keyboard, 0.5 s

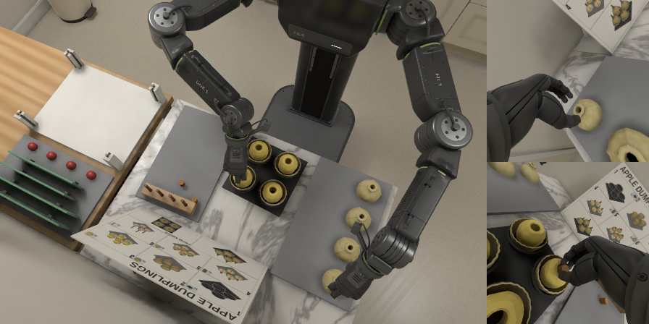R -51 941 344, 0 100 0, -10 0 -100, 10, tips 12 28 104, 20 50 105, 5 51 105, -9 36 47, -18 35 43. L 201 933 44, 0 100 0, 71 0 70, 33, tips 12 -16 105, 20 -62 105, 5 -62 105, -8 -34 56, -18 -33 51. Base. Camera 1017, -5 93 37, 100 5 0

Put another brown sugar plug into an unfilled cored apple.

R> f1 z8 thumb 0 -7 1 index 0 5 1 middle 0 6 1 L> x1
